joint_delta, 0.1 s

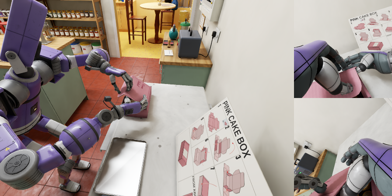R joints 111 36 -85 99 30 -12 144, 614 85 117, 0 100 -9, 99 -1 -16, 62, tips 9 8 123, 21 84 125, 4 85 125, -11 92 121. L joints 108 53 -58 133 42 -74 79, 543 89 147, 38 -36 -85, -92 -1 -40, 41, tips 16 -18 125, 21 -74 125, 4 -74 125, -12 -75 122. Torso joints 292. Base. Camera 751 -503 593, -11 77 -63, 99 14 0

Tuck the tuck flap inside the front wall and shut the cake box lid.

R510501490501511500503499t506501501i500501500m500500500r499495500 L514469478471492462478502t497501499i500500500m500499500 B500500500
